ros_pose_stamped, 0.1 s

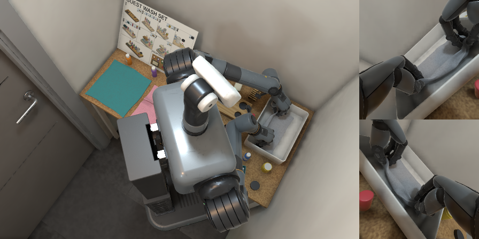R 437 62 45, 4 -2 -100, 89 -46 5, 3, tips 12 37 123, 24 55 125, 6 58 125, -13 48 120. L 556 170 42, 3 -4 -100, -57 82 -5, 0, tips 19 -41 122, 24 -58 125, 6 -56 125, -13 -49 121. Base. Camera -61 -250 1408, 10 35 -93, 96 -26 0
right_pose: {position: {x: 0.4372, y: 0.0616, z: 0.0451}, orientation: {x: 0.855, y: 0.518, z: 0.011, w: 0.020}}
right_gripper: {position: 0.0029}
right_thumb: {thumb_x: 0.0121, thumb_y: 0.0369, thumb_z: 0.1228}
right_index: {index_x: 0.0242, index_y: 0.0547, index_z: 0.1246}
right_middle: {middle_x: 0.0056, middle_y: 0.0579, middle_z: 0.1253}
right_ring: {ring_x: -0.0126, ring_y: 0.0476, ring_z: 0.1196}
left_pose: {position: {x: 0.5564, y: 0.1704, z: 0.0425}, orientation: {x: -0.298, y: 0.954, z: -0.023, w: 0.006}}
left_gripper: {position: 0.0000}
left_thumb: {thumb_x: 0.0187, thumb_y: -0.0412, thumb_z: 0.1223}
left_index: {index_x: 0.0244, index_y: -0.0578, index_z: 0.1254}
left_middle: {middle_x: 0.0056, middle_y: -0.0559, middle_z: 0.1251}
left_ring: {ring_x: -0.0128, ring_y: -0.0492, ring_z: 0.1206}
base: {forward: 0.0000, left: 0.0000, turn_left: 0.000}

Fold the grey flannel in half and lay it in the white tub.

right_pose: {position: {x: 0.4370, y: 0.0614, z: 0.0451}, orientation: {x: 0.855, y: 0.518, z: 0.011, w: 0.020}}
right_gripper: {position: 0.0075}
right_thumb: {thumb_x: 0.0171, thumb_y: 0.0289, thumb_z: 0.1228}
right_index: {index_x: 0.0252, index_y: 0.0658, index_z: 0.1246}
right_middle: {middle_x: 0.0056, middle_y: 0.0669, middle_z: 0.1243}
right_ring: {ring_x: -0.0147, ring_y: 0.0686, ring_z: 0.1216}
left_pose: {position: {x: 0.5565, y: 0.1704, z: 0.0425}, orientation: {x: -0.298, y: 0.954, z: -0.023, w: 0.006}}
left_gripper: {position: 0.0072}
left_thumb: {thumb_x: 0.0167, thumb_y: -0.0292, thumb_z: 0.1233}
left_index: {index_x: 0.0254, index_y: -0.0658, index_z: 0.1244}
left_middle: {middle_x: 0.0056, middle_y: -0.0669, middle_z: 0.1241}
left_ring: {ring_x: -0.0148, ring_y: -0.0692, ring_z: 0.1226}
base: {forward: 0.0000, left: 0.0000, turn_left: 0.001}
